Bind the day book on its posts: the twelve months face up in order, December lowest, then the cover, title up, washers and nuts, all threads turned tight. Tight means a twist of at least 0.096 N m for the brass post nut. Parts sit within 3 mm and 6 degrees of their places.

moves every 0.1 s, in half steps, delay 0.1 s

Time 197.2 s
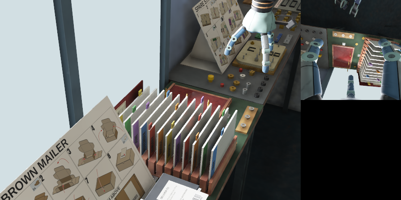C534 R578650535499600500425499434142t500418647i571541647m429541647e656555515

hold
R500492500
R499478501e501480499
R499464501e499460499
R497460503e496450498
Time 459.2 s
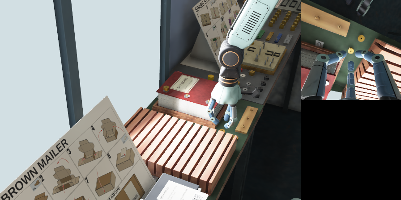C534 R559708530500600499442499418027t500479647i519511646m482511647e598569520

R500526500
R499528499
R500526500
R500522500
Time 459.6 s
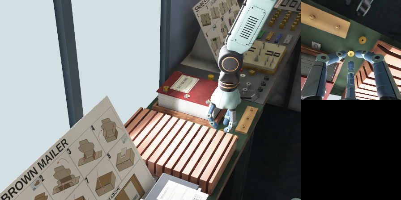C534 R559714530500600499442499418027t500479647i519511646m482511647e594572522

R500518500
R500514500t500505500i496498500m504497500
R500508500
R500504500t500505500m505497500
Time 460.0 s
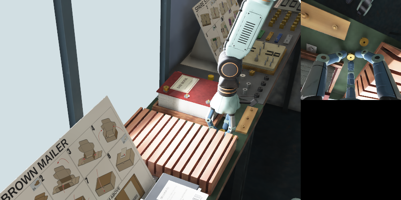C534 R559718530500600499442499418025t500480647i518510646m482510647e591575523

R500502500t500505500i496498500m505498500
Rt500503500i496498500m505498500
Rt500502498i497498498m504498498
Rt500505497i493496496m508496496
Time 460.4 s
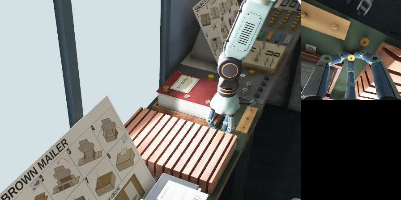C534 R559718530499600500442499419017t500484647i515509647m486508647e591575523

R501502499t500509495i489494493m511493493
R501490499t500508496i489494494m510494494
R500476500
R500464500
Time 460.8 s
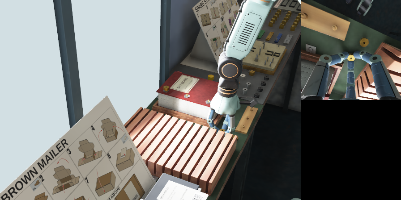C534 R559717530500600499442499419015t500485646i514508646m487507646e591574523

R500454500
R500440500
R500426500500498500500
R499412501500496500500
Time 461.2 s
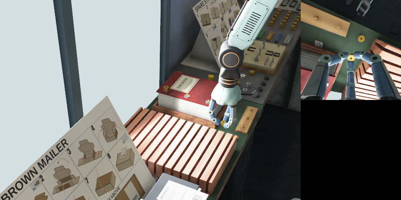C534 R559707530499600499442499419015t500485646i514508646m487507646e599568520

R496410504500494500500
R487440512499482499500
R479478519499468499500
R475500523500464500500
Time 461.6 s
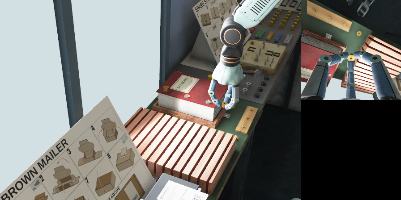C534 R558690531499600499448499414015t500485646i514508646m487507646e611561515

R475502523500464500500
R477502523500464500500
R477502523500462500500
R476500521501462501500
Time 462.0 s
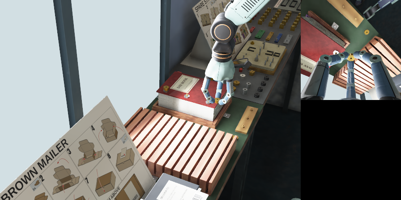C534 R553690535500600499474499404015t500485646i514508646m487507646e608563518

R476500521501464501500
R476500521500464500500
R476502521500464500500
R476502521501464501500
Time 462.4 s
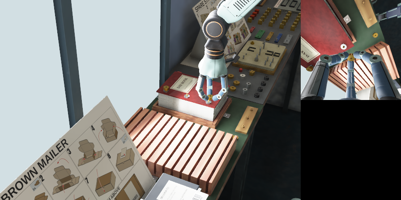C534 R547690540500600499502499400015t500485646i514508646m487507646e604565520

R476500521501464501500
R476500521500464500500
R476500521500464500500
R476502521500464500500
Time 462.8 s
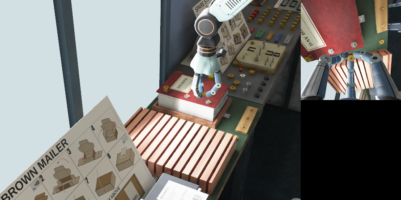C534 R542690545500600499530499405015t500485646i514508646m487507646e601568522

R476500521500464500500
R476500521501464501500
R477500523501464501500
R479500521500464500500
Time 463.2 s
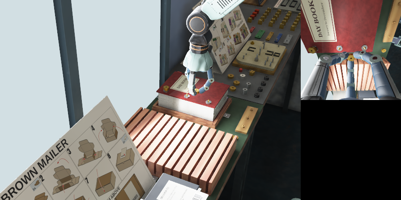C534 R536690550500600499555500417015t500485646i514508646m487507646e597571524

R479502519500466500500
R479500516501472501500
R485500513500476500500
R490500509500482500500
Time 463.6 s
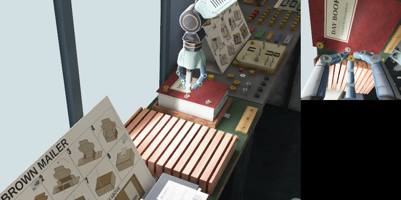C534 R532690554500600500574500433015t500485646i514508646m487507646e594574526

R493500507500490500500
hold
hold
hold
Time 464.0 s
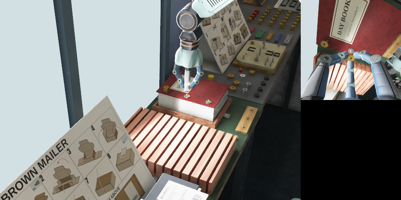C534 R530690555500600499580500440015t500485646i514508646m487507646e593575527

R500510500
R500520500
R501520499
R500516500
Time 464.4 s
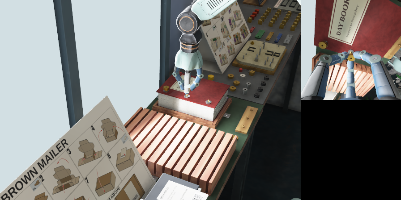C534 R530693555500600499580500440015t500485646i514508646m487507646e592576528

R500512500
R500508500
R500506500
R500508500
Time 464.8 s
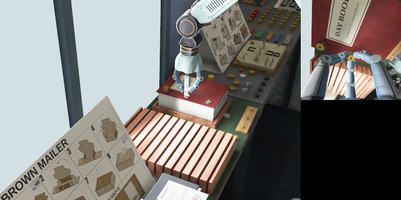C534 R530695555500600499580500440015t500485646i514508646m487507646e591577528

R500508500
R500506500
Rm510496495
hold
hold
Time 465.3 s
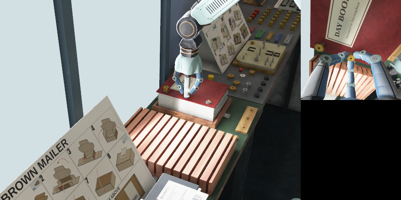C534 R530696555500600499580500440015t500485646i514508646m487507646e590578529

R501504499500544500500
R501504499500592500500
R500502500500608500500
R500502500500610500500m508493496
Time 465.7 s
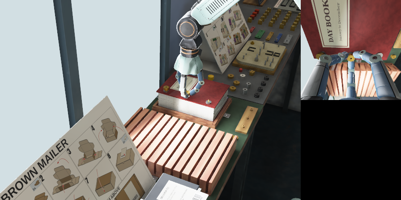C534 R530697555499600499548500412014t500485646i515507645m488509645e590578529

R501502499500612500500
R501502499499612499500
R501502499499610499500
R501502499500610500500
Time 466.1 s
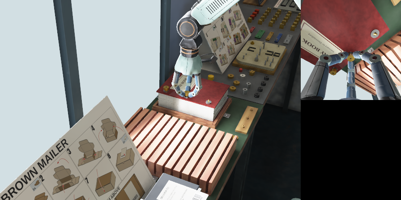C534 R530697555499600499466499406014t500484646i514506645m488508646e590578529

R501502499500610500500i490497496m508493496
R501502499500610500500
R500502500500610500500
R500502500500610500500
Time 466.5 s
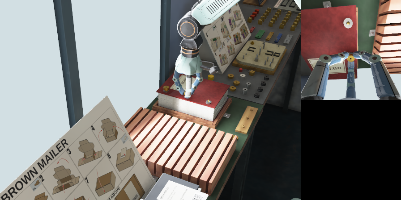C534 R530697556499600500408499462015t500485646i514507645m487508646e590577529

R500502500499610501500m509492495
R500502500499608501500
R500502500499610499500
R499502499499610499500
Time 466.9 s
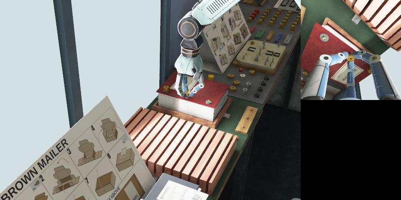C534 R530697556499600500409499542015t500485646i514507645m487507646e591577529

R499502499500608500500
R500502500500610500500
R500502500500612500500
R500500500500610500500
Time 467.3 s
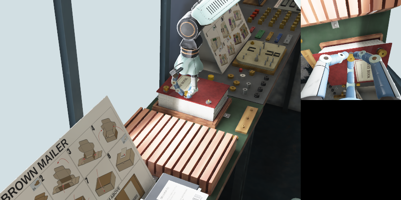C534 R530697556499600500471500596014t500485646i513507645m486507646e590577529

R499500499500608500500
R499502499500608500500
R500502500500610500500
R500500500500610500500
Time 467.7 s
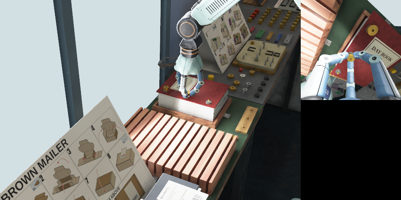C534 R530697555500600500550500586014t500485646i513508646m486507646e590578529

R500500500500610500500
R500502500500610500500
R500502500500610500500
R500500500500604500500t500506498i493497497m508495496
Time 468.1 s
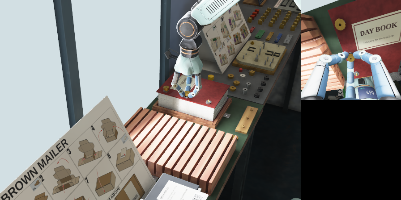C534 R530697556500600500598500521014t500485646i513508646m486507646e590578529

R500500500500570500500t500502499i498499499m503498499
R500502500500534500500t500499500i501501500m499501500
R500502500500512500500t500497500i503502500m497501500
hold
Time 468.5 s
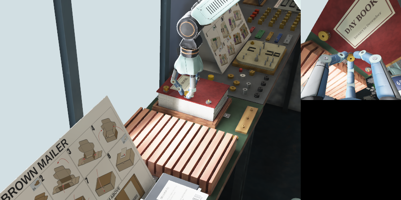C534 R530697555499600499597500476017t500483646i515508646m486508647e590578529

Ri501501500
Rt500499500m498502500
R500500500501492499500t500499500i501501500
R500500500500454500500t500499500
R499500499500414500500i501501501
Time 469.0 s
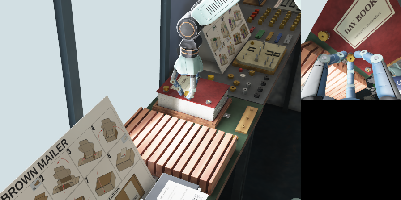C534 R530697556500600500598500478022t500481646i516509646m483509647e590578529

R500500500500396500500t500499501
R500500500500392500500
R500500500500392500500t500499500
R500500500500392500500
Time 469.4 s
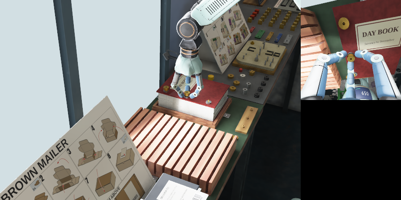C534 R530697555500600500587500549024t500480647i518510647m482510647e590578529

R500500500500392500500
R500500500500392500500
R500500500500392500500
R500500500500392500500
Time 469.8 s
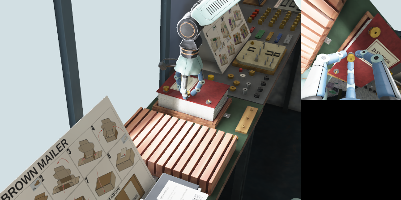C534 R530697555500600500524500597025t500479646i518510647m482510647e590578528

R500500500500392500500
R500500500500392500500
R500500500500390500500
R500500500500392500500
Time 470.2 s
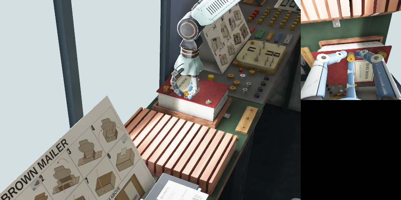C534 R530697555499600500445499584025t500479646i518510647m482510647e590577528

R500500500499392499500
R500500500499392499500
R500500500500392500500
R500500500500392500500
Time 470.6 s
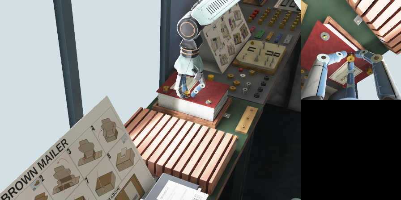C534 R530697555499600499401499517025t500479646i518510647m482510647e590578529

R500500500500392500500
R500500500500392500500
R500500500500392500500
R500500500500392500500
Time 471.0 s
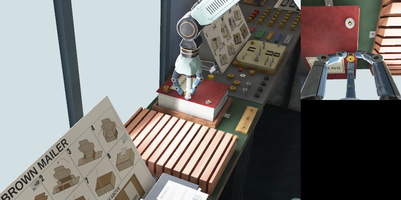C534 R530697555499600499421499439025t500479646i518510647m482510647e590578529

R500500500500392500500
R500500500500392500500
R500500500500392500500
R500500500500392500500
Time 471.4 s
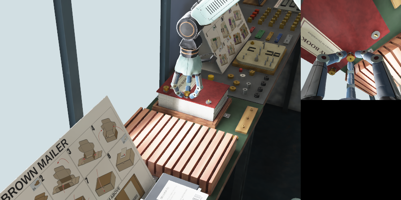C534 R530697555500600499491499400025t500479646i518510647m482510647e590578529

R500500500500392500500
R500500500500396500500t500504500i495497500m505498500
R500500500499422501500
R500500500499452501500t500504500i495497500m505498500
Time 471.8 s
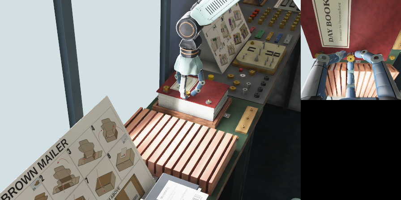C534 R530697555500600499566499425023t500480646i517510647m483510647e590578529

R501500501501478501500t500504501m505497500
Rt500501500i497498499m502499499
R500500500t500504498i493495496m507496496
R500500500499500499500t500506496i491494494m509495494
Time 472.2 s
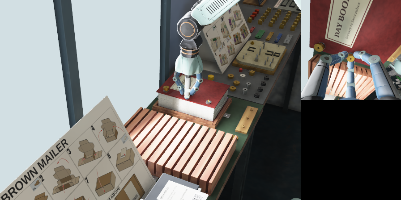C534 R530697555499600500581500441017t500483648i514509648m486508648e590578529

Ri492494495m509496495
R500500500500500500500
Ri493495496
R500498500500508500500t500505498
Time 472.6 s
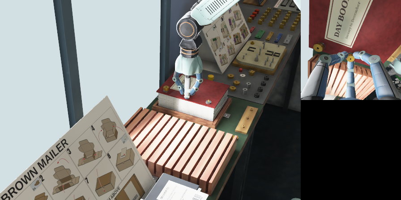C534 R530697555500600499581499441015t500484646i513508647m487507646e590578529

R500500500500546500500
R500500500500586500500
R500498500500606500500
R500498500500608500500t500507497i490496495m508494496
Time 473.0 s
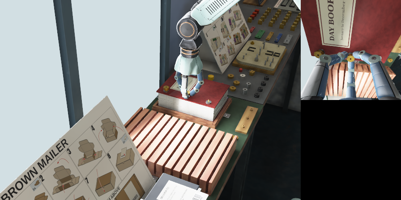C534 R530697555500600499556499417015t500484646i514507647m488508646e590578529

R500500500500610500500i489496495m509493495
R501500501500610500500t500508496i488495494
R501498501500610500500i488495494
R500498500500610500500m510493494
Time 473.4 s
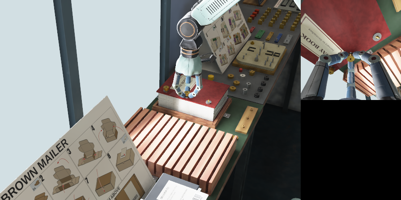C534 R530697555499600499477499403015t500484646i513507646m487508646e590578529

R500500500499610499500
R500498500499610499500
R500498500500612500500
R501498499500610500500
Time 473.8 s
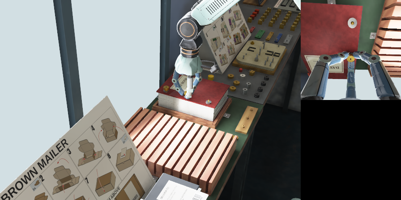C534 R530697555499600499413499451014t500484646i513507646m487508646e590578529

R501498499500608500500
R501500499500610500500
R500498500500610500500
R500498500500610500500
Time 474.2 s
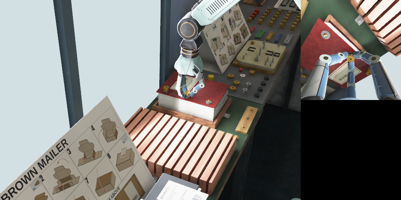C534 R530697555499600500405499532014t500484646i513507646m487508646e590577529

R501498499500610500500
R501498499500610500500
R500498500500610500500i488495494m510492494
R500498500500610500500
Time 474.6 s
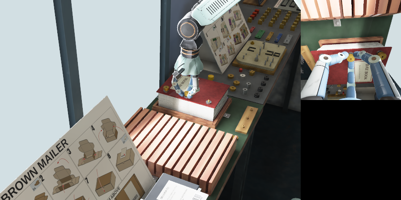C534 R530697556499600500460499592014t500484646i513507646m487508646e590577529

R500498500500610500500
R500498500500610500500
R500498500500608500500
R500498500500610500500
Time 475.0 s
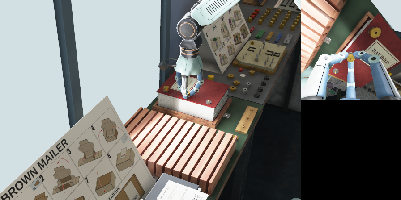C534 R530697556500600500541500591014t500484646i513508646m487508646e590578529

R500498500500610500500
R499498499500610500500
R499498499500610500500
R500498500500604500500t500505498i491496496m508494496
